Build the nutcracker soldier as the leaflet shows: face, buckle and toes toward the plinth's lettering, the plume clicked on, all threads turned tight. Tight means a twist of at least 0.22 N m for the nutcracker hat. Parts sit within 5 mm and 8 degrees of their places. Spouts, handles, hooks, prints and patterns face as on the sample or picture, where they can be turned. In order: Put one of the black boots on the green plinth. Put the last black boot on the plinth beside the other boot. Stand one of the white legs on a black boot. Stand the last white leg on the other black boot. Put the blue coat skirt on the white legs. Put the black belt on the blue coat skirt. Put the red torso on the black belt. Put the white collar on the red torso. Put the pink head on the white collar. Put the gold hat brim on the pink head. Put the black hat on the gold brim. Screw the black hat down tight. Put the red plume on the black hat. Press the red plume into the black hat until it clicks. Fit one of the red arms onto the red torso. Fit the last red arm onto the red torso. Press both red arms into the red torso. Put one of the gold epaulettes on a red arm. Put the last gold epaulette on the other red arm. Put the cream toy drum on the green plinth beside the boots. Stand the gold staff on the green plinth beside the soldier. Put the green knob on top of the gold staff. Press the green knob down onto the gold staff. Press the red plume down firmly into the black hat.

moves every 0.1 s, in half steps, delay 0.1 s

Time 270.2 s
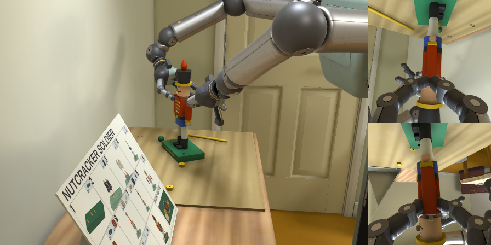C519 R493605615535550421592500540011t500485644i523578645m500514646r477584643e548527669 L510601577466551579408500460000t500508645i523408638m500494646r477408638e553527456

Li500501501
L501498498r500493495
Lt500498498i500501501
hold
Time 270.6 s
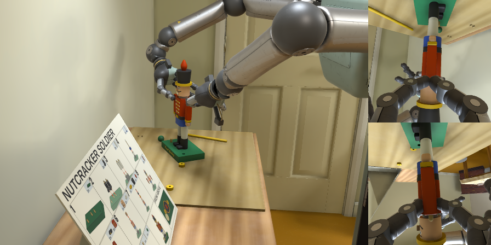C519 R493605615535550421592500540011t500485644i523578645m500514646r477584643e548527669 L510601577466551579408500460000t500508645i523409638m500494646r477408638e553527456

L503500499
Lt500498499m500504498r500499499
hold
R503496497500502500500
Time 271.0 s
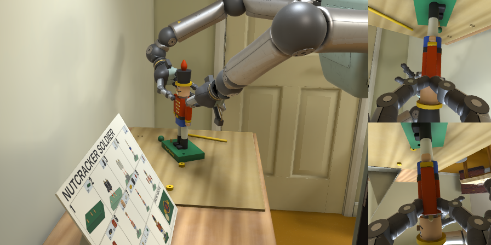C519 R493605615535550421592500540011t500485644i523578645m500514646r477584643e548527669 L510601578466551579408500460000t500508644i523410639m500494646r477405636e553527456

R504494495501504498500 Lm500503499
R505494493503508497500
R505494493503508497500 Lt500498499
R504494495
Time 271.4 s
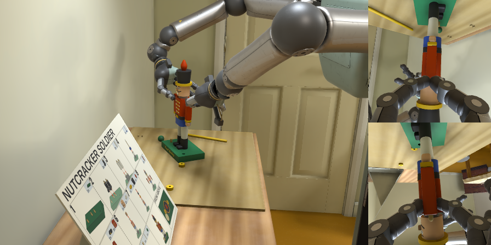C519 R493604614532551420593498536011t500485644i523578645m500514646r477584643e549527671 L510601577466551579408500460000t500508644i523410639m500494646r477407637e553527456

R504496495 L500498500
R505498493 L498502506
R506498491 L497506512
R506498490 L492510520
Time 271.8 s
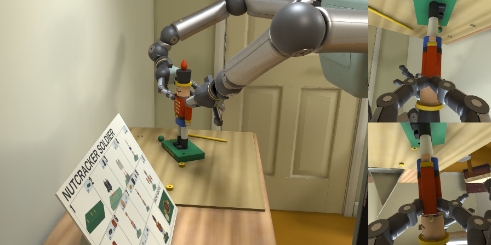C519 R493604613532551420593498535011t500485644i523578645m500514646r477584643e550527672 L510602579466551579408500460000t500508644i523410639m500494646r477407637e552527457

R507498488 L490510526
R507498488 L493508523
R505498487 L495504513e491500518
R506496485 L498500510t500492496i500499499m500513493r500496497
